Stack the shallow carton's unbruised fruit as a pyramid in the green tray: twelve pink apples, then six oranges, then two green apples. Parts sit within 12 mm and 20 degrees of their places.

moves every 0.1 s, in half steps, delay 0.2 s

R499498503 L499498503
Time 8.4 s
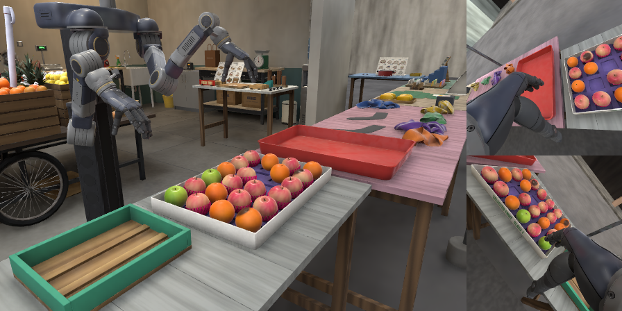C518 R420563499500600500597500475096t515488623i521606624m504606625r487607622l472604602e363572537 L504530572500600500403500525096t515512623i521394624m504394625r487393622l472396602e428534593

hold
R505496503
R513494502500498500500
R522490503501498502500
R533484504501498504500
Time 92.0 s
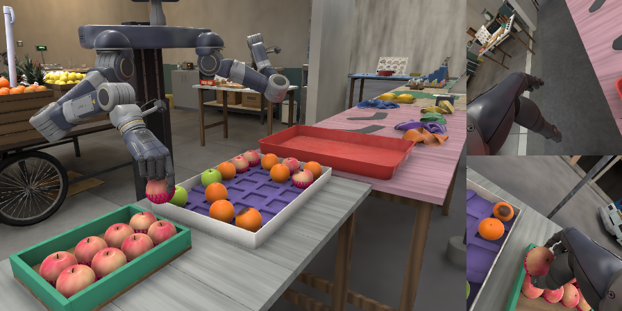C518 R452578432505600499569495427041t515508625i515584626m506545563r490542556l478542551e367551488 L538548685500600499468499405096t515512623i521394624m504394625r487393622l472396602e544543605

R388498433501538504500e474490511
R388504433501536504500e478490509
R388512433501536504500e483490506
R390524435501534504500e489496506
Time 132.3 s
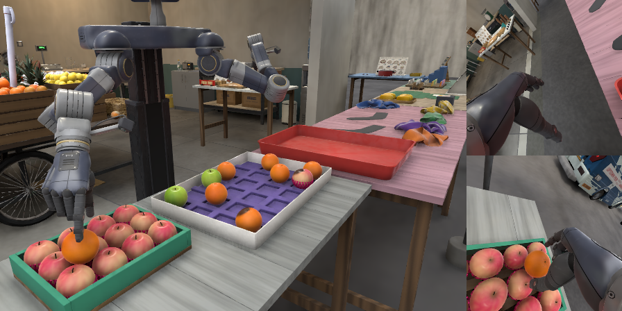C518 R428579394500600500520500402052t515501625i514593626m506543567r490541559l478540554e377547482 L538548684500600500468500405096t515512623i521394624m504394625r487393622l472396602e544543605

R576518610502472499500e499538521
R576522610502470499500m500500501r500500502l500500502e502536520
R576522610502468499500m500500501r500500502e508532518
R576520610502468499500l501500502e514528517
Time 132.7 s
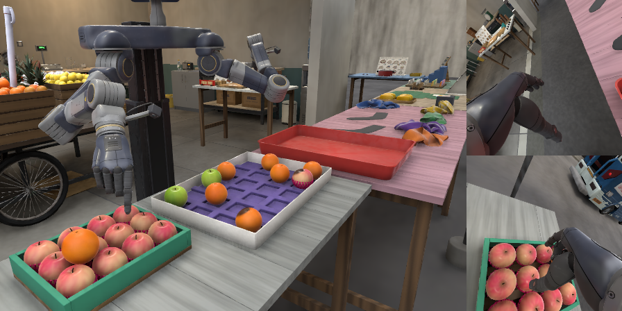C518 R441578413500600499535499406054t515500625i514593626m506544573r490541562l478539556e374554486 L538548685500600499468500405096t515512623i521394624m504394625r487393622l472396602e544543605

R576520610500468500500e519526513
R575520608500470500500r500499501e524524509
R573520609503470501500l500500501e529520505
R573520609502472499500r500499501e535516503
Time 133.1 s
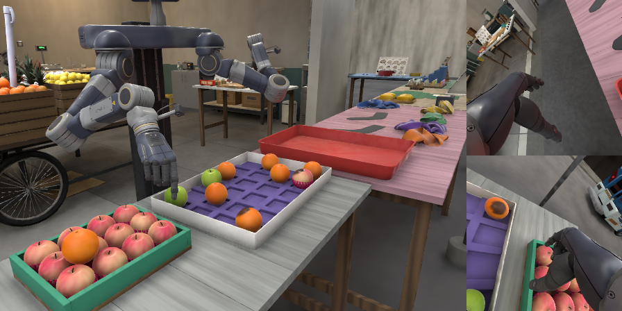C518 R460583440500600499558499419054t515500625i514593626m506544574r490541565l479539559e377561490 L538548685500600499468499405096t515512623i521394624m504394625r487393622l472396602e544543605

R573518607502476499500e539514502
R565516597500480500500e542510499
R556514581500484500500
R537510555
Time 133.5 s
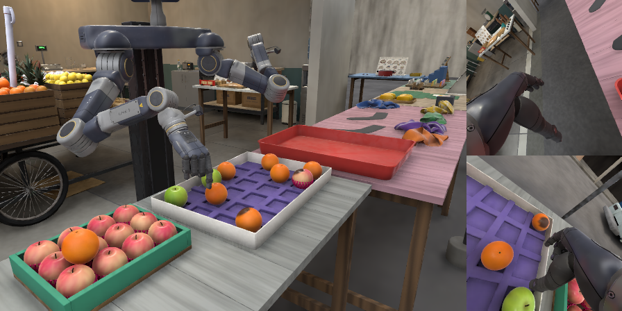C518 R476587464500600500573500432054t515500625i514593626m506544574r490540566l478539559e384564491 L538548685500600499468499405096t515512623i521394624m504394625r487393622l472396602e544543605

R522504535
R507502516501498497500
R501500504
R498498501500500500500
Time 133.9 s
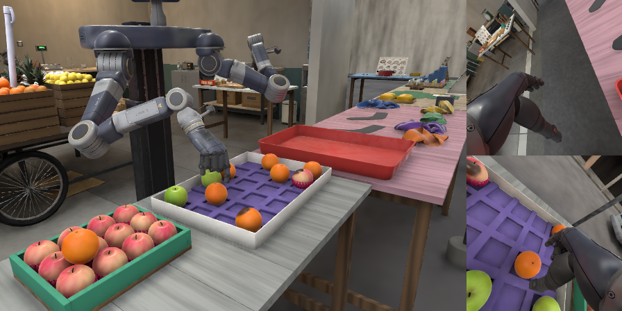C518 R485590477500600500578500437054t515500625i514593626m506544574r490540566l478539559e391566491 L538548685500600499468499405096t515512623i521394624m504394625r487393622l472396602e544543605

hold
hold
R497500499
hold
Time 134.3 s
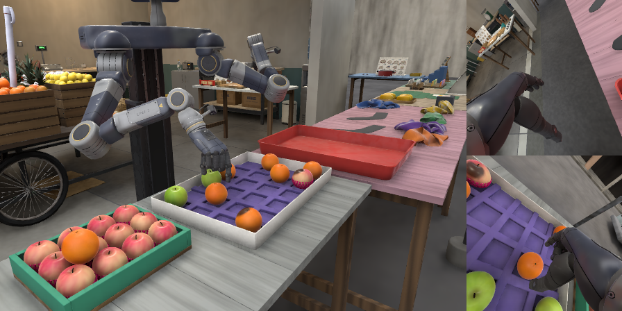C518 R486590478500600500578500438054t515500625i514593626m506544574r490540566l478539559e391566491 L538548685500600499468499405096t515512623i521394624m504394625r487393622l472396602e544543605

R496506501499500498500i501502500
R497514503497500497500t500506500i501496500m500500499r500500499l500500499
R497530503495500497500t500502500i500499500m500499500r500500501l501500500
R496548501492500496500t500504500i500498500m500500499r500500499e481522525
R496552501492500496500t500511500i500490500m500500498r500500498l500500498
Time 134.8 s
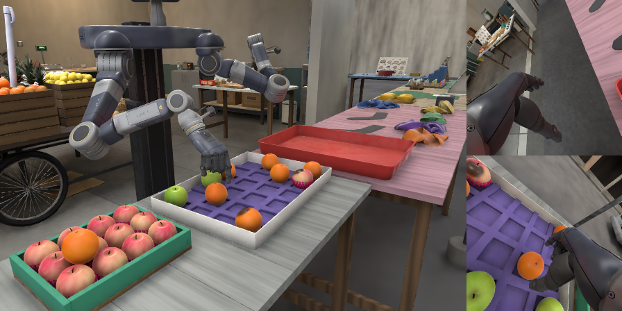C518 R486591478501600499578499438054t515500625i515594626m506544574r490540566l478539559e390568493 L538548685500600499468499405096t515512623i521394624m504394625r487393622l472396602e544543605

R498538501t500501500i500501500m500501500r500500499l500500501
R498522501t500506500i500495500m500500499r500500499l500500499
Rt500501500i500501500m500500502r500500501l500500501
R498502501t500509500i500490500m500500499r500500499l500500499
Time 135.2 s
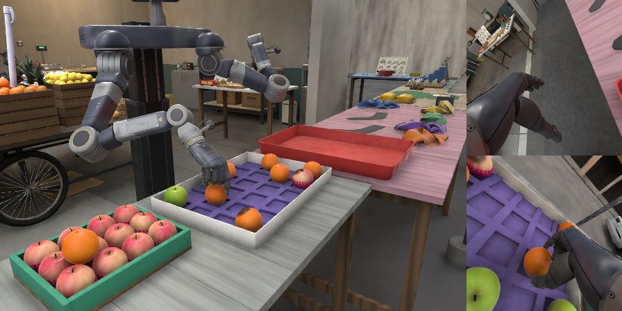C518 R486601478503600495578494438042t515509625i515587626m506544573r490540565l479539558e387572498 L538548685500600499468499405096t515512623i521394624m504394625r487393622l472396602e544543605

Rt501515498i501484499m500500497r500500497l500500497
R497492499t501518498i501482499l501501497
R495480497t501518498i502482499m500500497r500500497
R487460485500502500500t501519498i502482499m500500497r500500497l501501498
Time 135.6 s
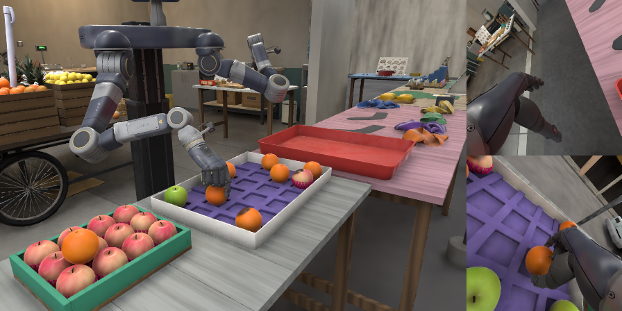C518 R486602478503600495578494438040t515510625i515587626m506544572r490540564l478539558e387572498 L538548685500600499468499405096t515512623i521394624m504394625r487393622l472396602e544543605

R474442464500504500500i502481498m500500497l500500498
R457434440502510499500m500500497r500501497l500500498e481468473
R442438418502518499500e472466473
R430450403503526501500t501519497i500483498m500500497r500501498l500501498e470470480
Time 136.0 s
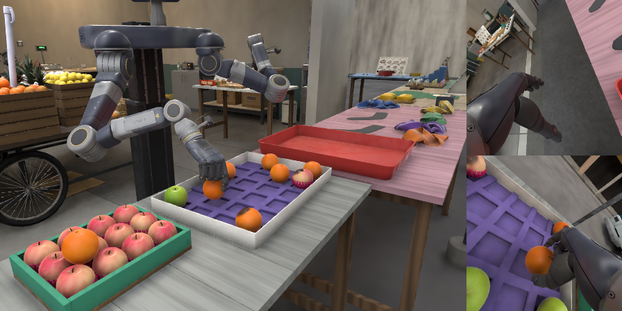C518 R483595474503600495577494437038t515511624i516585626m506544568r490540560l479540554e386570496 L538548685500600499468499405096t515512623i521394624m504394625r487393622l472396602e544543605

R425460398503528501500e472474486
R424468396503530501500e475476487
R426474396502532499500t501518498m500501498r500501499l500501498e479476486
R425478394502532499500e484474484
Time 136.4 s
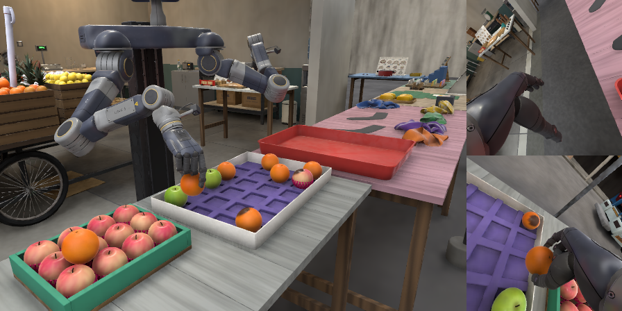C518 R469584453502600496565496424038t515512624i515585625m506544565r490541558l478541552e380563491 L538548685500600499468499405096t515512623i521394624m504394625r487393622l472396602e544543605

R424480394503532501500e489472485
R424484394503530501500i502482499r499501499e493470484
R425492394500528500500e496470482
R430502403500524500500e499474484
